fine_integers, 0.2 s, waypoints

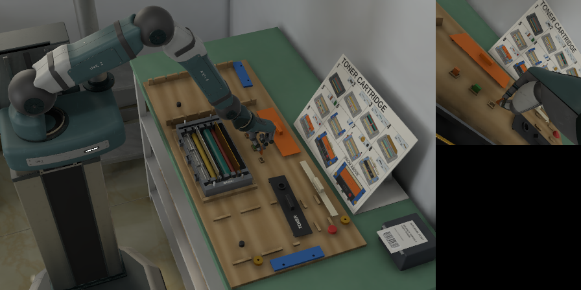R 86 620 79, 5 2 -100, -1 100 2, 0, tips 15 39 124, 16 53 125, 6 44 64. Base. Camera 1266 60 1386, -67 23 -71, 33 94 0
8648,62016,7859,-82,30889,296,0,1484,3860,12377,1640,5308,12533,636,4388,6406,0,0,0

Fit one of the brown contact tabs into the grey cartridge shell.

8939,58646,10659,-15,30853,426,0,1623,5106,11919,1857,4040,12019,635,4483,6240,1,0,0
